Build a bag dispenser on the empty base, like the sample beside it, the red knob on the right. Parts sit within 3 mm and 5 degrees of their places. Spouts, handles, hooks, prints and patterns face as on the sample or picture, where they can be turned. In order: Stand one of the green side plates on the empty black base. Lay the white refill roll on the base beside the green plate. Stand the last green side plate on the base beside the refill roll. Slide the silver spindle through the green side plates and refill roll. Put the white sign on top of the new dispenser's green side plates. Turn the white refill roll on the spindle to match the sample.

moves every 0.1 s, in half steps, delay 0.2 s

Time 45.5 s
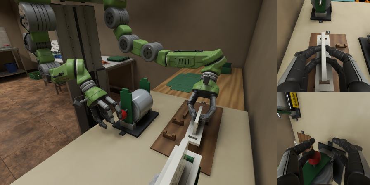C524 R470581363554577464437564543045t518470646i518531647m482531646r482466647e379547435 L552574357462571441416500555003t519508646i518489646m482491645r482510646e518527443

R507498516r500507499 L447448536503500503500
R501500506 L445448535503500503500
R494498501t500503500i500496500m500496500 L447446536502500504500
R484492500497500500500t500509500i500491500m500491500r500509500 L448444537502498504500e468502523
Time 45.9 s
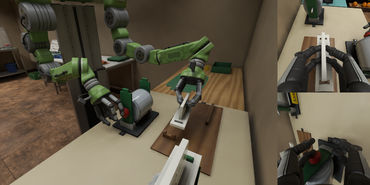C524 R472581366553576464437564543045t518470646i518531647m482531646r482468647e378547434 L542565364462572442416498554003t519508646i518489646m482491645r482510646e508531450

R476484504493502496500t500511500i500488500m500488500r500511500e482508516 L448446537503500503500
R467478514491502492500t500511500i500488500m500488500r500511500 L448446535503500503500
R466474529489502488500t500504499i500494498m500494498r500506498 L445446532505500504500
R472470547487502484500t500500501i500499500m500499500r500500501 L445444532
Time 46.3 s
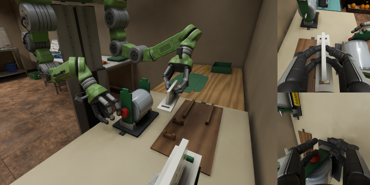C524 R469579367555575462438567541027t518479646i518522647m482522646r482479646e376547436 L530552372462573443415496552003t519508646i518489646m482491645r482510646e500532456

R480472561487502481500t500503501i500498501m500497501r500502501 L443446534505502504500
R488476571487500479500t500511496i500485495m500485495r500514495 L445446535
R497480573487498479500t500501500i500499500m500500501r500501500 L443448534503500503500
R501484574488498480500t500499501i500501501m500501501r500499501 L442454532
